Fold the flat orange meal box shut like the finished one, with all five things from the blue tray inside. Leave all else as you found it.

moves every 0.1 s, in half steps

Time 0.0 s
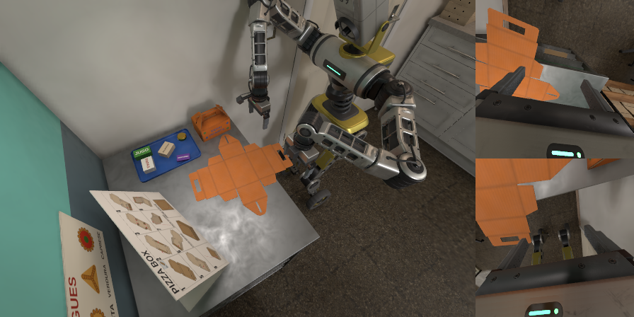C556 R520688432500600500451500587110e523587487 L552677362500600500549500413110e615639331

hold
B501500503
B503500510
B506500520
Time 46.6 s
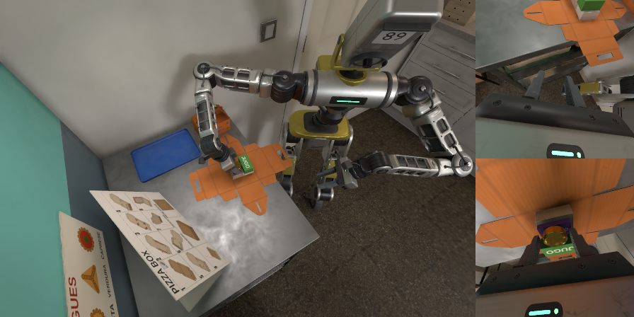C556 R494702376537592515463500593057e468630437 L577698355428569506508500600040e688672356

R478444492492488501466
R452458480485466505500
R427486471477444506500
R423498469475434507500e495512483
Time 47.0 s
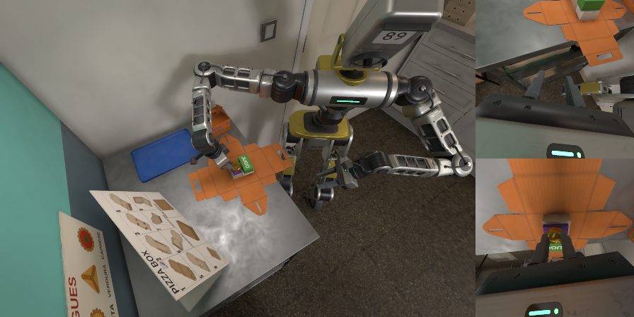C556 R484694372531594512441509580023e468630437 L577698355428569506508500600040e688672356

R432500472475432509500
R436502473476432511500
R438502475478432512500
R439504477482430511500
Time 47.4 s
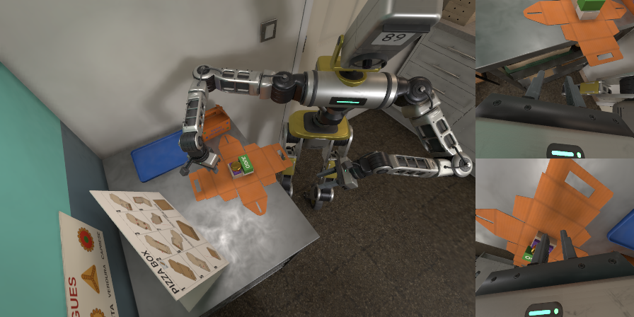C556 R469694367518598507409514538023e467632434 L577698355428569506508500600040e687672356

R436504475484430513500
R432510474484430515500
R432516472486432515500
R443528476492442512500
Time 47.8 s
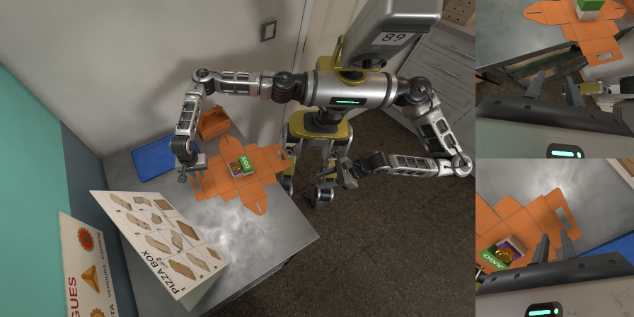C556 R455696361505600502401506485023e466633430 L577698355428569506508500600040e687672356

R456538482496456509500
R474530489497474507500
R489514496499490504500
R496504499498498502500
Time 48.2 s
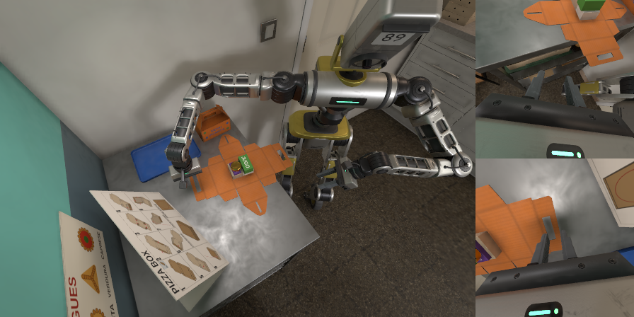C556 R448702358500600501407500464023e466633426 L577698355428569506508500600040e687672356

hold
hold
hold
R498520502
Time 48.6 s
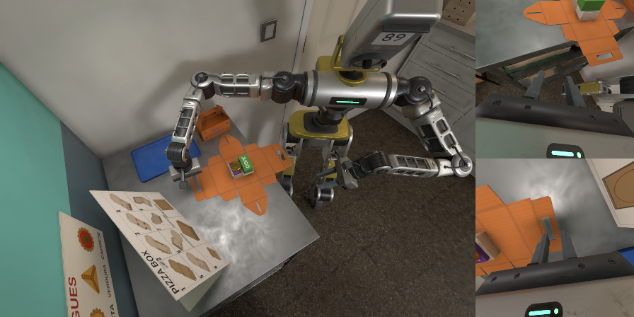C556 R448703358500600500407500464023e466633426 L577698355428569506508500600040e687672356

R497542505
R497550505
R496544503
R498534500
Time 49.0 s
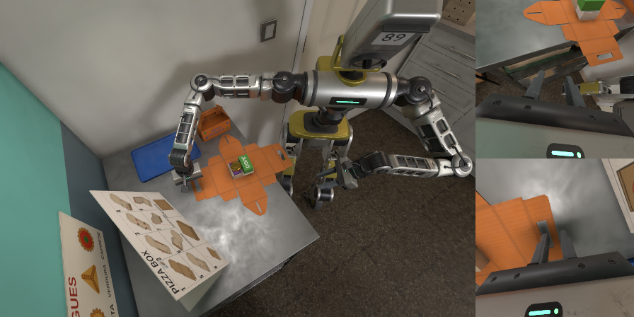C556 R447713359500600501407500464023e466634425 L577698355428569506508500600040e687672356

R500522500
R500510500
hold
hold
R500502500500500500493
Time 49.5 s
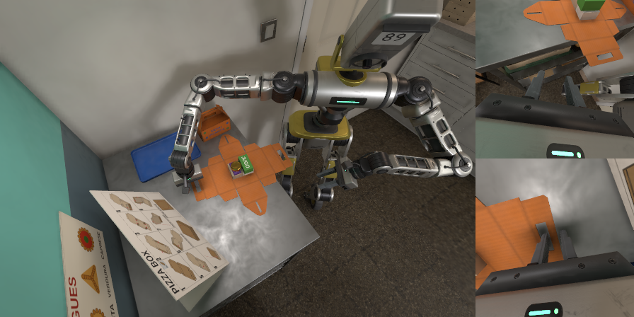C556 R447714359500600500407500464023e466635424 L577698355428569506508500600040e687672356

hold
R500502500500500500493
R500502500500500500493
hold
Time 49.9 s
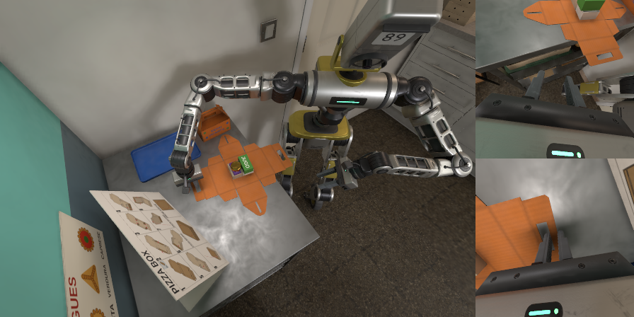C556 R447714359500600500407500463013e466635424 L577698355428569506508500600040e687672356

hold
R500502500500500500495
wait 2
R500500502500508502500
R501496504499516504500
R503496508498522502500
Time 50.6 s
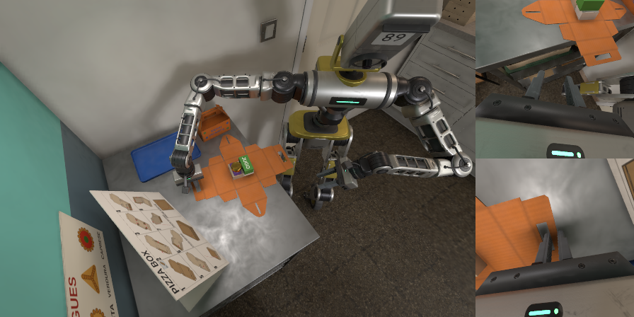C556 R447714359498600500405498468013e466635425 L577698355428569506508500600040e687672356

R508498511500526500500
R511500514500530500500
R513500514500532500500
R517500513500530500500
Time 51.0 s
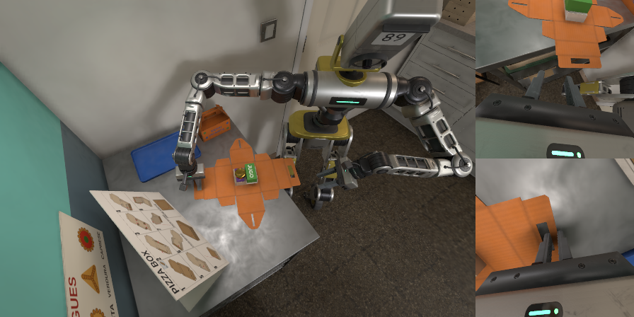C556 R449714362498600500400498490013e466633428 L577698355428569506508500600040e687672356

R519500513500526500500
R516498511500522500500
R514496508500516502500
R509486504503510514500
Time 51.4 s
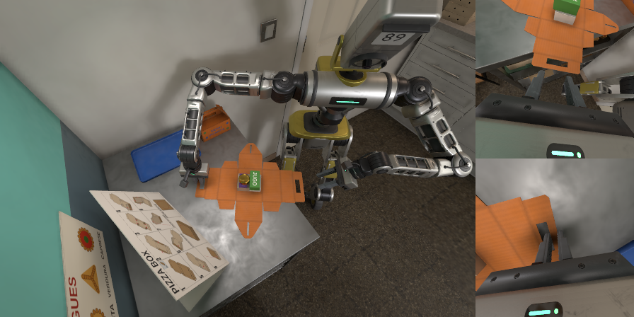C556 R453714364497600500400497507013e467632430 L577698355428569506508500600040e687672356

R507472503503504530500
R508454501503500540500
R512438498504498546500e499502504
R520432496505500548500e497506492
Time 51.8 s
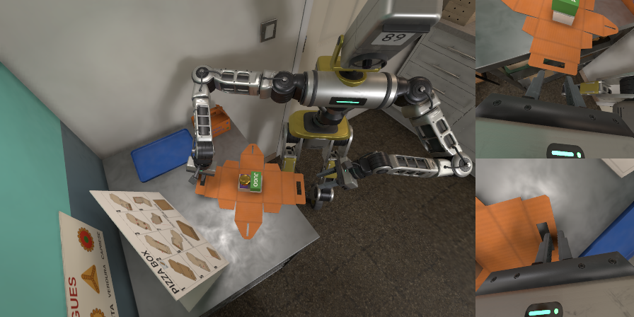C556 R455704365469595503405469508013e467632432 L577698355428569506508500600040e687673356

R528430497503500548500e496508480
R534434498503500548500
R538440497504500544500 L500502500
R534452496502500534500 L500514500
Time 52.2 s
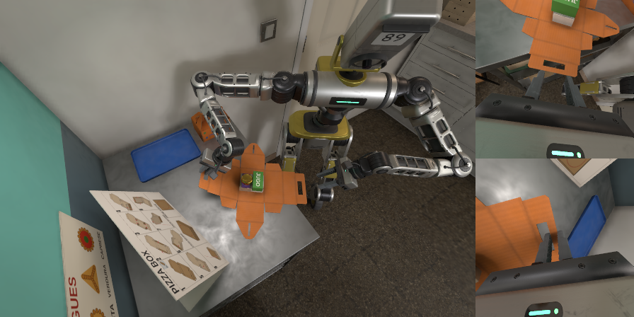C556 R462689364437577505423437507013e466634425 L577698355428569506508500600040e687673356

R524468498502500522500 L498530500
R504496501500502500500 L498540500500500502500
R482522503500502478500 L498544498
R466544504499500460500 L496546501500500502500
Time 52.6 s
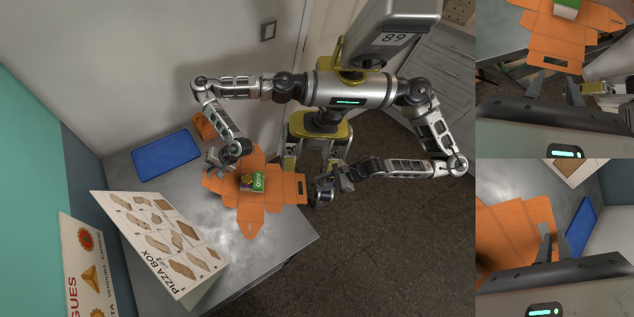C556 R463687364436576506424435507013e466634424 L577706354428569506508500600040e688676359

R462558503495500452500 L492544501501500504500
R466560502495500448500 L484540501501500504500
R472556503495500450500 L478536502501500504500
R482544501496500458500 L470532501
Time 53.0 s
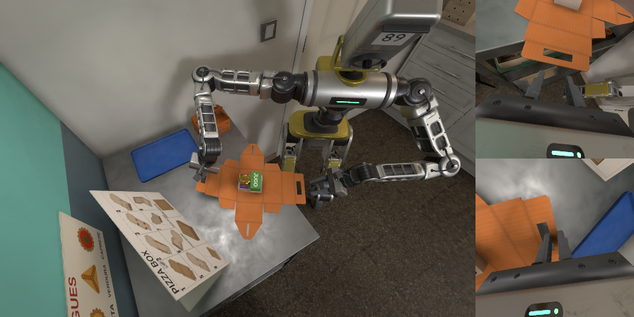C556 R456700365469595504405469508013e467631433 L573715355426566507508500600040e686680361

R490528500496500468510 L466528502500500502500
R496514501497500482500 L464526503501500504500
R498506500499500492500 L464526503
R500510500500500488500 L468522504
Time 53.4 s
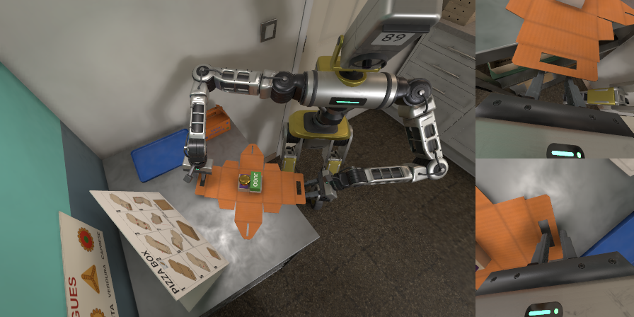C556 R455704365486599501401485509023e467631433 L565721356424565507509499600040e678685362

R500520500498500480500 L474516501498498502500
R498522500498500480500 L486508501
R498520500499500486500 L496502501500500500500
R500512500
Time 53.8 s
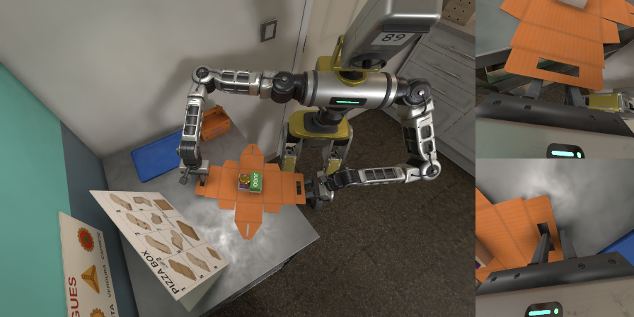C556 R454709365499600501400499509023e467632432 L562723356424564506508500600040e675687362

R500506500500500498500
hold
hold
hold
R498504500
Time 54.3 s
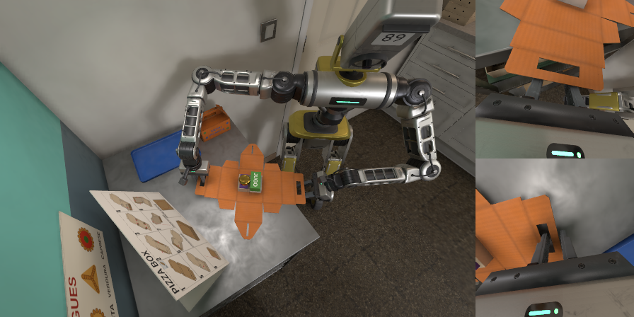C556 R454710365500600501400500509023e467632432 L562723356424564506508500600040e675687362

R496508501500500500493
hold
R500502500
hold
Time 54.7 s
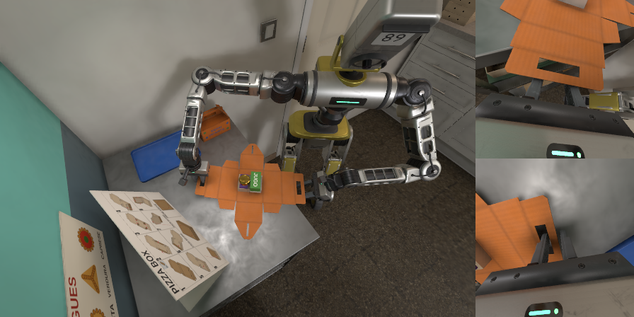C556 R454711365500600500400500509023e467632431 L562723356424564506508500600040e675687362

hold
hold
R500500500500500500494
hold
